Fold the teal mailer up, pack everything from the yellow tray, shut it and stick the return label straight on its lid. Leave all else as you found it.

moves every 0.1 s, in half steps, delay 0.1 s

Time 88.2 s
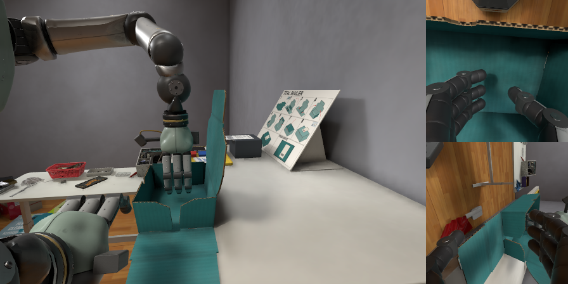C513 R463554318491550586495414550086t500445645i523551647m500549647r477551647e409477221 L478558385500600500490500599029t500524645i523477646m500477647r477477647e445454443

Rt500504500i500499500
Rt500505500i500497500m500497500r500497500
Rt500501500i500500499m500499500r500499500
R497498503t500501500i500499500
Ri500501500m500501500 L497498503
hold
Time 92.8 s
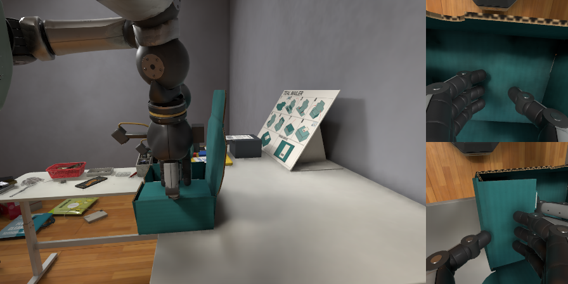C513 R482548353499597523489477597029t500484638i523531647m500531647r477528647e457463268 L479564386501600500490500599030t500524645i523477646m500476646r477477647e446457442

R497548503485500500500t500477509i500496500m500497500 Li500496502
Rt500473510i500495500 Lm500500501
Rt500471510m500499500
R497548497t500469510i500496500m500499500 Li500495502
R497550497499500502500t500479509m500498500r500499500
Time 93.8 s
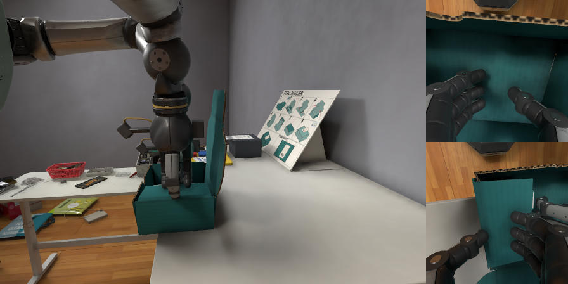C513 R483548355499599511490489599031t500477643i523526646m500526646r477526646e461457280 L479564386500600499490501599030t500524645i523476647m500476647r477477647e446457442

Rt500500501
Li500497501
R496506501500500500500t500503500i500497499m500497499r500497499 Lt500501500
hold
R494502498502500501500t500501500i500498500m500498500r500499500 L496508501i500497500
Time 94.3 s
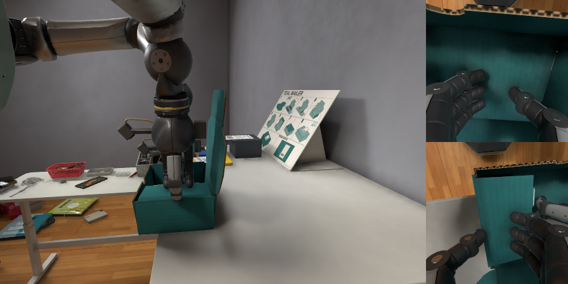C513 R483548354499599512490488599029t500477643i523526646m500525646r477524646e460459278 L480563386500600499490501599030t500525645i523476647m500477647r477477647e446457443

R490494497506500500500t500498501i500500501m500501501r500502501e494490486 L496516501
R489492495510498501500t500493501i500503501m500504501r500505501 L496520501m500500499
R495496490512498502500t500490501i500506500m500507500r500507500 L496520501
R499510489514500502500i500507500m500506500 Li500498501
R502524494512500502500i500506500
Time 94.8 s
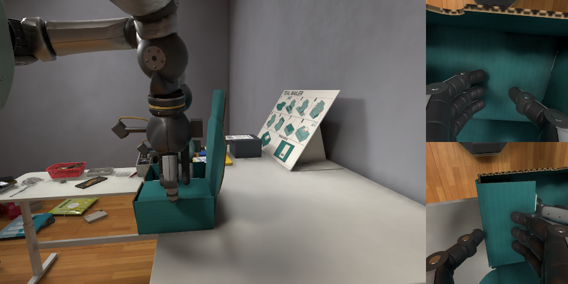C513 R481547353499598519489481598039t500472644i523528646m500528646r477528646e458458273 L480564386501600500490500599031t500525645i523476646m500477646r477477647e446457442

R501530496508500500500t500499500i500502500m500499500r500499500 Lr500499500
R501530498502500501500r500499500 Lt500498500i500499501r500501500
R500526500494500500500t500502500i500497500m500496500r500497500 Lt500495499i500502500m500502500r500502499
R499522502484502499500t500503500i500499500m500499500r500499500 Lt500493498m500503499r500503499
R499518504478502497500t500505499i500498500m500498500r500498500
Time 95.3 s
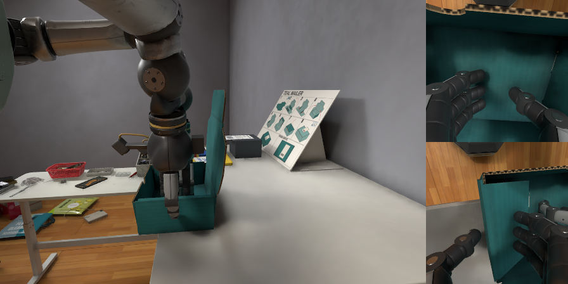C513 R481554352498598521489479597042t500469645i523530646m500529646r477529646e458463269 L480564386501600500490500599030t500525644i523476646m500477646r477479646e446457442

R499518504478500497500t500505499i500498500m500498500r500498500 Li500503500r500502500
R499520504478500497500t500505499i500497500m500497500r500497500e517490562 Lt500494499
R499522504480500498500e514486563
R499520502484500499500t500503500i500497500m500497500r500497500e510486549
R499520496490500499500t500503500m500497500r500497500e505492531 Lt500497500
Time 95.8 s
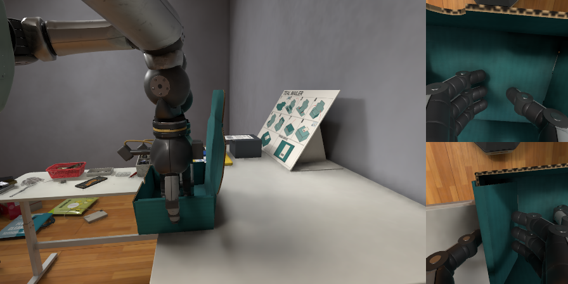C513 R481558353500600505489495599034t500475644i523528646m500527646r477527646e462460283 L480564385500600499490501599024t500521643i523477645m500479645r477481646e446457442

R500518492494500500500i500498500e503498518 Lt500498500
R501518490492500500500t500503500i500498500m500497500r500497500 Lr500499500
R500514492i500498500r500497500 Lt500499501i500501501m500500501
R500508494496500499500t500502500i500497500m500497500r500497500 Lm500499501
R499502496504500499500t500503500i500497500m500496500r500496500 Lt500500501
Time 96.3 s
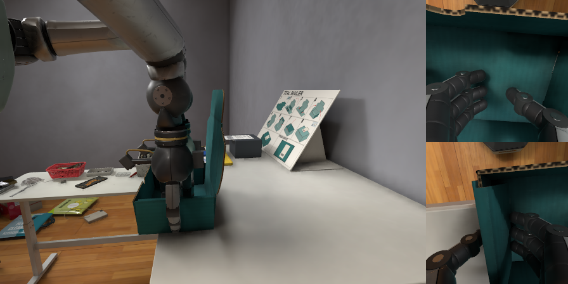C513 R482563351501600497489503599028t500478644i523525646m500524646r477524646e463460289 L480564385500600499490501599024t500521643i523477645m500479646r477480646e446457442

R500498494516500501500t500504499i500496499m500496499r500495499
R501496490524500503500t500505499i500496499m500495499r500495499 Lt500501501r500499501
R501496490528500504500t500505499i500495499m500494499r500494499 Lt500502501r500498501
R500494492529500502500t500505499i500495499m500494499r500494499 Li500501501m500499501
R500492492525500501500t500505499i500494499m500493499r500493499 Lt500502501
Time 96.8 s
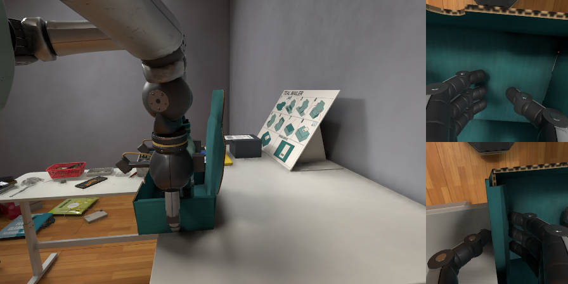C513 R482562350499599512489488599022t500483643i523522646m500522646r477522646e460462277 L480564385500600499490501599024t500521644i523477646m500479646r477480646e446457442

R502492494518500501500t500506498i500494499m500493498r500492498 Li500500501m500498501
Rt500506498i500493499m500492498r500491498 Lt500502501
R501496496t500507498i500492499m500491498r500491498
Ri500492498
R500500500500500500500t500509497i500492498m500491498r500490498 L500500500500500500500
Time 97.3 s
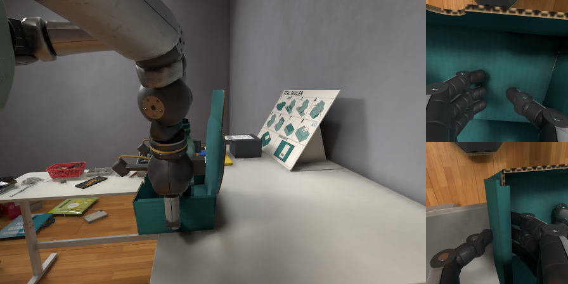C513 R481562350498597525489475596016t500486643i523520647m500520647r477520647e457465267 L480564385501600499490501599024t500521643i523477646m500480646r477480646e446457442

Rt500510496i500491497m500490497r500490497
Rt500511495i500491497r500490497 Lt500502501
Rt500512495i500491497m500490497r500490497 L496500501
Rt500513495r500490497
Rt500514494i500491497m500490497r500490497
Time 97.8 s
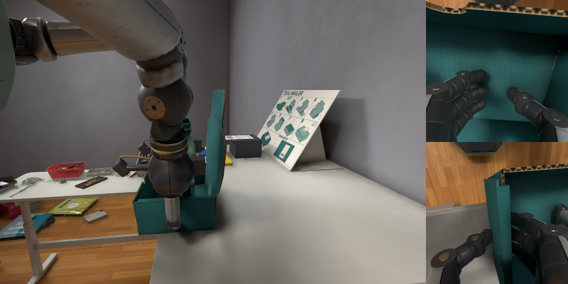C513 R482562350497597525489475596014t500487643i523518646m500518647r477518647e457465267 L480564385500600499490501599027t500523644i523477646m500478647r477478647e446457442

R500496500502500501500i500490497m500489496r500489496 L495506503
R502492499504502499500t500515493i500490497r500489496 L494514505
R502490499506502500500t500516492i500490497m500489496r500489496 L494518505
R502490501506500500500t500516492i500491497r500490497
R501492502t500516492m500492498r500491498
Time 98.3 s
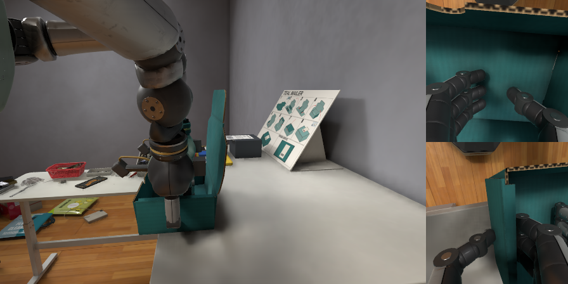C513 R482561349497596528490472595005t500490642i523512645m500513645r477513645e456465265 L480564385501600499490501599027t500523644i523477646m500478646r477478646e446457443

R501492502504500501500t500517492i500493498 Lr500499500
R501492502506500500500t500518491i500492497m500491497r500490496
R501494502506500500500t500519490i500491497m500490497r500489496
R499494502506500500500t500520489i500490496m500489496r500488495
Rt500521488
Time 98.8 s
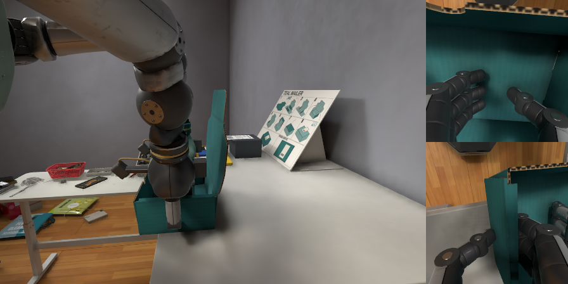C513 R482561349497595532490468594004t500491642i523512645m500512646r477513646e455466263 L480564385501600499489501599027t500523644i523476646m500478646r477478646e446457443

R499494502504500501500 L493510504i500501500
R499494502506500502500t500522487i500489496m500488495r500487495 L493498504
R499496504496500499500 L493488504
R497500503478500497500t500523487i500488496m500487495r500485494 L495476503r500502500
R494504506465500498500 L498452501t500495499i500502500m500503500r500504500
